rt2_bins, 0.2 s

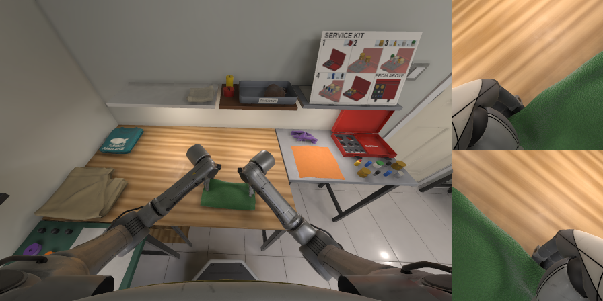R 483 -119 37, -50 5 -87, 87 -3 -50, 31, tips 15 27 134, 25 74 135, 6 75 135, -11 74 132. L 512 89 38, -50 3 -87, -86 13 50, 31, tips 15 -27 134, 25 -74 135, 6 -74 135, -11 -74 131. Base. Head 0 48. Camera 134 0 737, 67 0 -75, 0 -100 0

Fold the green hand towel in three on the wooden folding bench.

0 126 128 129 128 128 128 180 128 128 128 128 128 128 128 127 128 128 128 128 127 128 129 128 128 128 180 128 128 128 128 128 128 128 128 128 128 128 128 128 128 128 128 128
